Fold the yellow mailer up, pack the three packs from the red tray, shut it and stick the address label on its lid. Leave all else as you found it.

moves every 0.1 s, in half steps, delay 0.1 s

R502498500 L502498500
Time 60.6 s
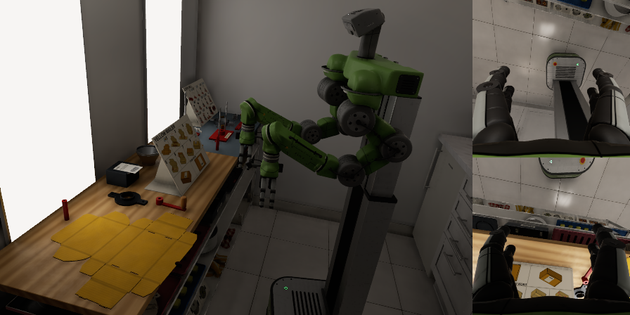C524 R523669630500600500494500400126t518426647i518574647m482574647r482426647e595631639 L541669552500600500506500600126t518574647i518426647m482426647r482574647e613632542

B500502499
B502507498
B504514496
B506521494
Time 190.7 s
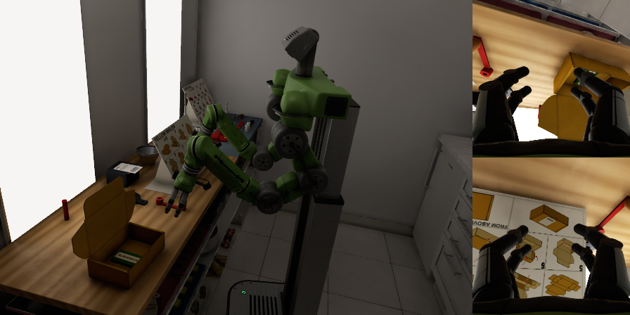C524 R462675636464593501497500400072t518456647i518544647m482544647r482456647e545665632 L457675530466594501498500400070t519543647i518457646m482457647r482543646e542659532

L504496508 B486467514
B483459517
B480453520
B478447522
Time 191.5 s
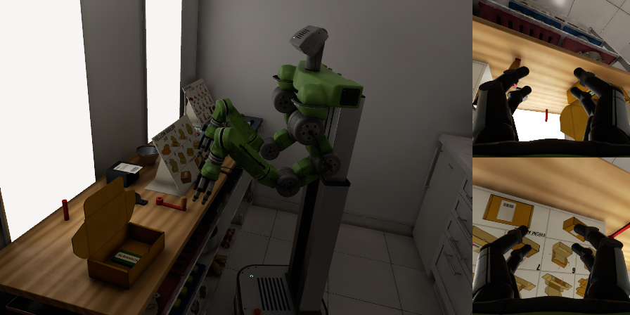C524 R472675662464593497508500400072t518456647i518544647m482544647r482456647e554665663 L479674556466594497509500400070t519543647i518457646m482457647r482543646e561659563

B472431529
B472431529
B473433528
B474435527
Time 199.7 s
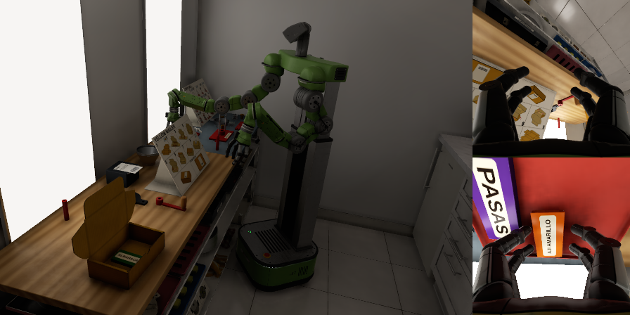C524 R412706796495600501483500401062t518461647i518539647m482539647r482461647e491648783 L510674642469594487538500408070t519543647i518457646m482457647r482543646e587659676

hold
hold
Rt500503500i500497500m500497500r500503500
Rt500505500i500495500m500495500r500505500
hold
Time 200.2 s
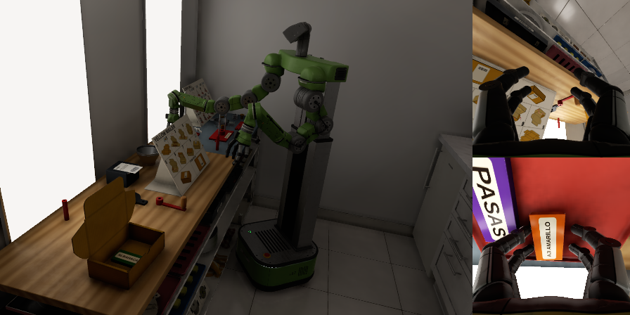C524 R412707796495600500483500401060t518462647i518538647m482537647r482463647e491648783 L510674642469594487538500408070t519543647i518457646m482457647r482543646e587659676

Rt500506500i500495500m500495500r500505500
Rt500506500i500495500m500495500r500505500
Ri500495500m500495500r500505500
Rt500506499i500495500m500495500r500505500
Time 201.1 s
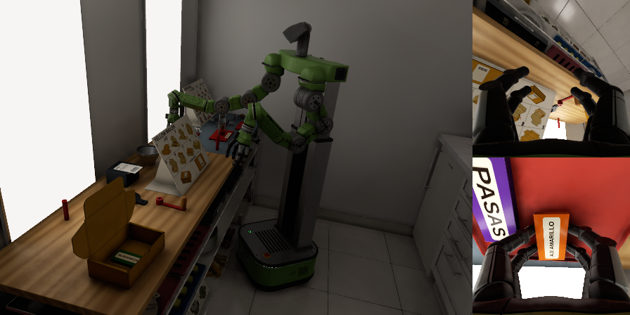C524 R412707796495600500483500401047t518469647i518533647m482532647r482469647e491648783 L510674642469594487538500408070t519543647i518457646m482457647r482543646e587659676

Rt500516495i500478494m500477493r500522493
Rr500521494
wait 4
R502496499
R502486499
R502470499
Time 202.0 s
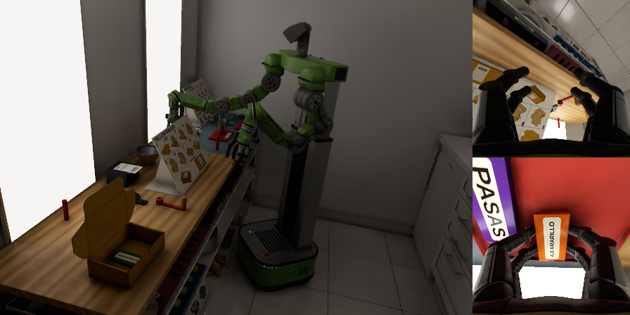C524 R412707796495600500483500401044t518471646i518532646m482531646r482471646e491648783 L510674642469594487538500408070t519543647i518457646m482457647r482543646e587659676

R502434499
R506402498
R510386492501496502500
R523394481499492504500
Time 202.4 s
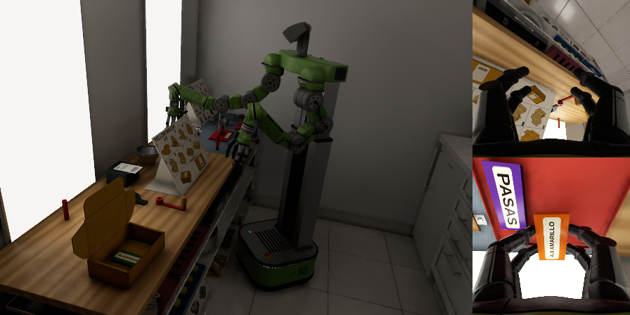C524 R412690796494600501484500401044t518471646i518532646m482531646r482471646e491643783 L510674642469594487538500408070t519543647i518457646m482457647r482543646e587659676

R547422460500488506500
R572452441500486506500
R587476429498484507500
R590484426498484507500
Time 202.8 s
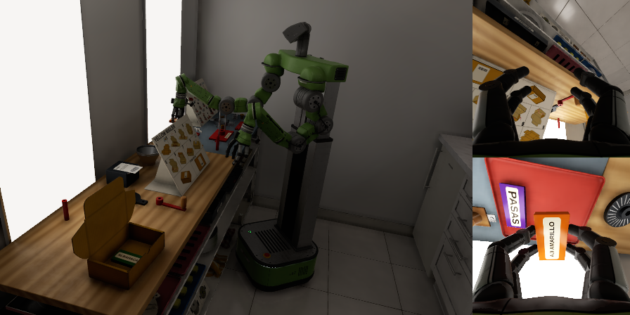C524 R422679788489599500492499400044t518471646i518532646m482531646r482471646e498646780 L510674642469594487538500408070t519543647i518457646m482457647r482543646e587659676

R590488424498482507500
R590488424498482507500
R590488426498482505500
R590488426498484505500
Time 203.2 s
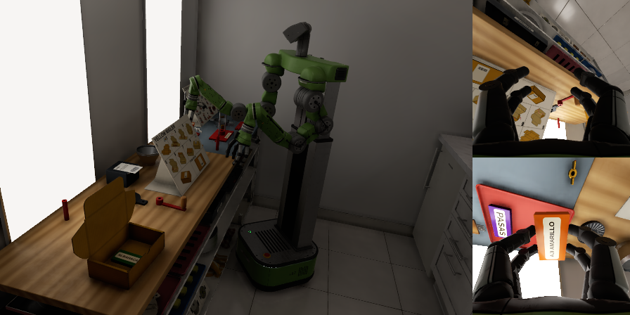C524 R440677772481598497504498400044t518471646i518532646m482531646r482471646e516653774 L510674642469594487538500408070t519543647i518457646m482457647r482543646e587659676

R590488424498484507500
R584488430498484507500
R554492455 Le495506498
R523496481e514496497 Le490514495
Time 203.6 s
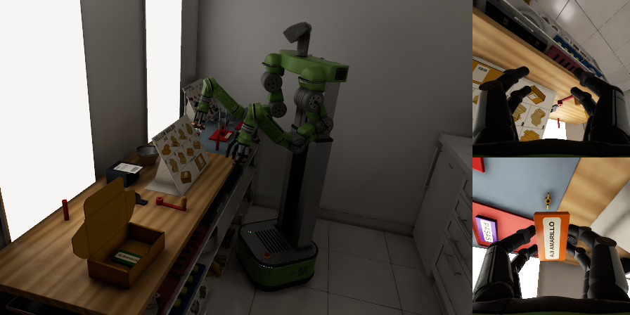C524 R457674758476597495514498401044t518471646i518532646m482531646r482471646e533657769 L510674642469594487538500408070t519543647i518457646m482457647r482543646e587659676

R514500486499496498500 L504500499
R540496464499490503500 L519500487
R572488441498486507500 L534498475
R592486429499484509500e593482505 L542498470e511502502
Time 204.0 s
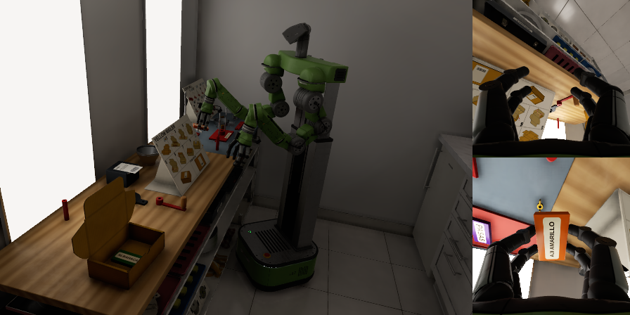C524 R463674753475597493519498402044t518471646i518532646m482531646r482471646e538658769 L512674640469594487538500408070t519543647i518457646m482457647r482543646e587661676

R592486429498484513500 L542498470e518500502
R579490436490486525500 L536498475
R568498446485488535500 L529504479
R565494450487488528500 L524498479
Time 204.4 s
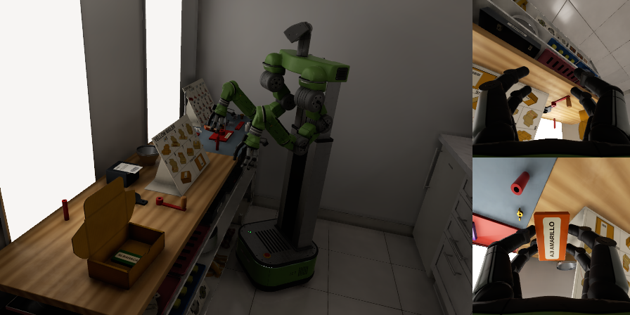C524 R482671737459590485530498405044t518471646i518532646m482531646r482471646e560664772 L521674634468594487538500408070t519543647i518457646m482457647r482543646e591661677

R572490441503486497500 L532500476
R569488442515486476500e496470499 L533500478e507504502
R542490462 L520500484
R514496485503496490500 L506500494
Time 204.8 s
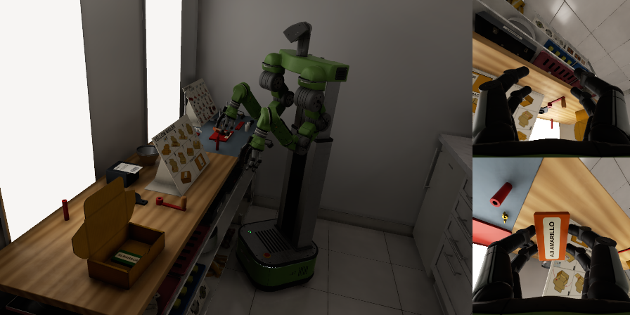C524 R493669728464592486537500407044t518471646i518532646m482531646r482471646e562662774 L526674630468594487538500408070t519543647i518457646m482457647r482543646e593661677

L500498500500500500500
hold
Re509492507
Re509490507 L503500501e494510494
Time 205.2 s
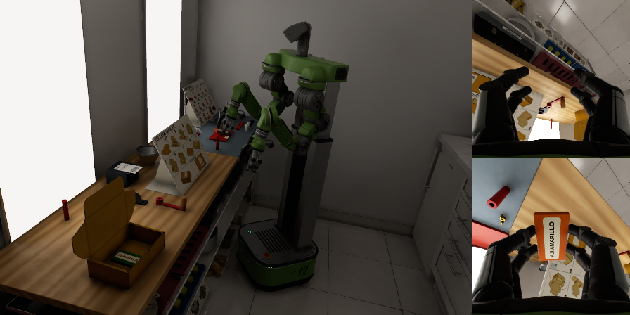C524 R494669727467593486538500408044t518471646i518532646m482531646r482471646e561660773 L526674629468594487538500408070t519543647i518457646m482457647r482543646e593662677

Le491514493
hold
hold
hold
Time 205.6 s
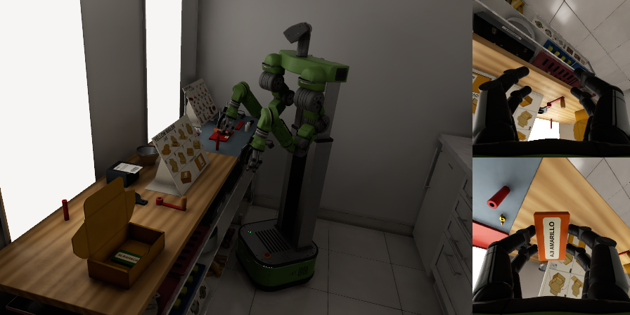C524 R494669727467593486538500408044t518471646i518532646m482531646r482471646e561659774 L526674629468594487538500408070t519543647i518457646m482457647r482543646e592664676

hold
B500500496
R503498501 B500500485
B500500470
L501498502 B500500456
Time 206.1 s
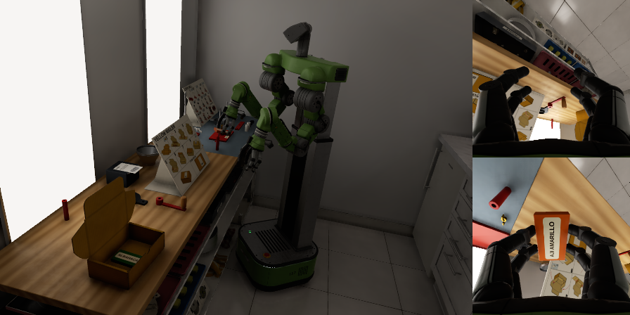C524 R494669728467593486537500407044t518471646i518532646m482531646r482471646e562659774 L524674630468594488537500407070t519543647i518457646m482457647r482543646e591664676

B500501444
B500501434
B500501427
B500500423
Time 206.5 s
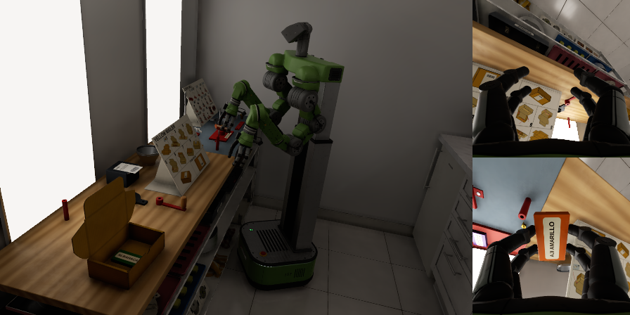C524 R494669744465593492522500403044t518471646i518532646m482531646r482471646e569659779 L510674642467594492522500403070t519543647i518457646m482457647r482543646e582664677

B500500422
B500501426
B500501432
B500501442
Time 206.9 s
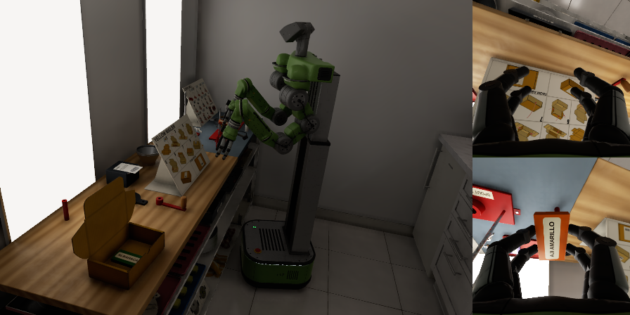C524 R499669766464593499501500400044t518471646i518532646m482531646r482471646e579659784 L492674663466594500501500400070t519543647i518457646m482457647r482543646e570664682

R501498499501500501500 B501500453
B500500467
B500500482
hold
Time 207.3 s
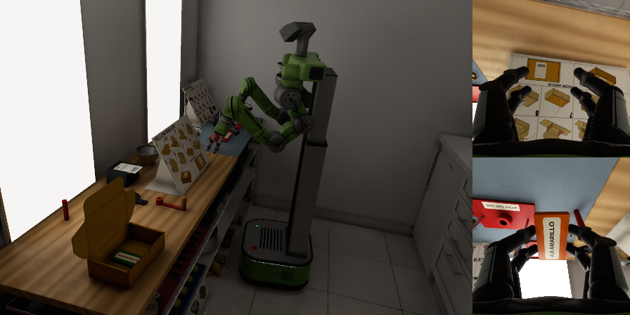C524 R504669779464593505487500401044t518471646i518532646m482531646r482471646e586659785 L483674678466594505487500401070t519543647i518457646m482457647r482543646e563664686

B500500499
B500500498
B500500495
B500500493
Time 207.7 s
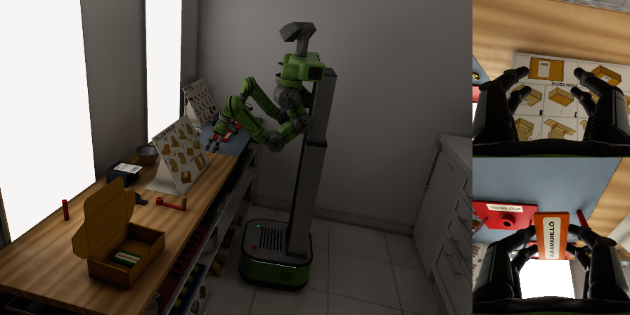C524 R505669780464593505485500401044t518471646i518532646m482531646r482471646e587659786 L482674680466594505485500401070t519543647i518457646m482457647r482543646e563664686

B500500491
B500500490
R503500500 B500500488
B500500487
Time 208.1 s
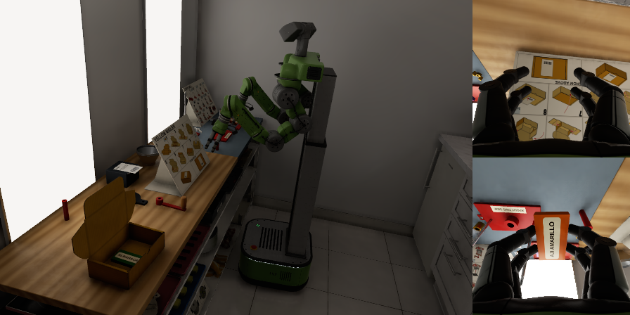C524 R506669783464593506483500401044t518471646i518532646m482531646r482471646e589659786 L481674683466594506483500402070t519543647i518457646m482457647r482543646e561664687

B500500485
B500500484
B500500484
B500501483
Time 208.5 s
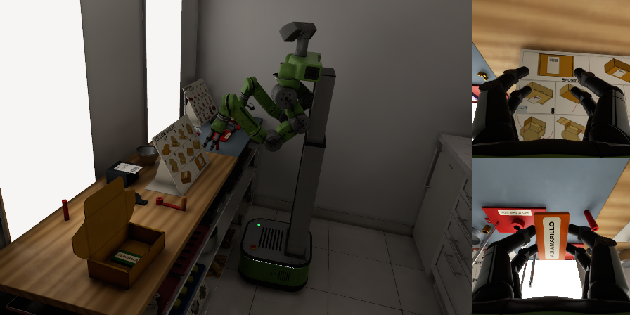C524 R508669786464593508479500402044t518471646i518532646m482531646r482471646e591659786 L479674688467594507478500402070t519543647i518457646m482457647r482543646e559664689

B500501482
B500500482
B500500482
B500500481
